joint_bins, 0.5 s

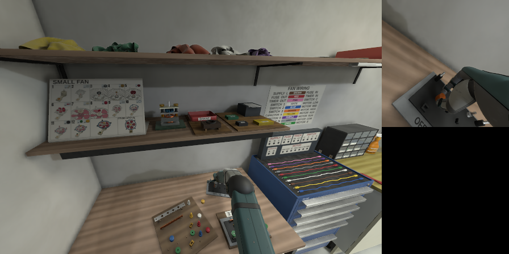R joints 6 67 66 8 0, 790 -59 46, 3 0 -100, 99 -10 3, 4, tips 15 32 124, 16 59 125, 7 44 63. Torso joints 704. Base. Camera 33 169 872, 92 -4 -39, -4 -100 0

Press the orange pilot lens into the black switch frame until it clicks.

128 137 121 126 128 0 128 133 125 129 124 124 128 128 128 128 128 128 128
